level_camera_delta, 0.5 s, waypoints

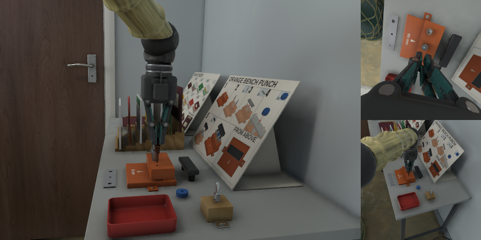R -52 167 672, -1 100 0, 98 1 21, 7. Camera 287, 1 18 98, 100 -3 0

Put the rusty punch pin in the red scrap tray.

R505512372487500563493
